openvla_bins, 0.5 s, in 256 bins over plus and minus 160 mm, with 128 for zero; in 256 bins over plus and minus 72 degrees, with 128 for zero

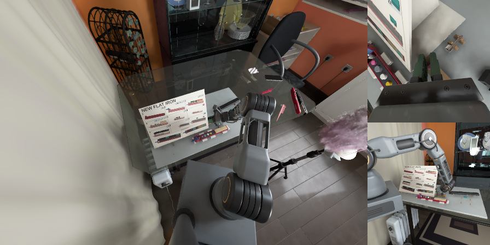R 189 -18 934, -76 16 63, 25 -82 51, 10. Base. Head 12 58. Camera 828, 0 -53 -85

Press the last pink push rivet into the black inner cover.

129 124 122 128 128 128 1 128 128 128 128 128
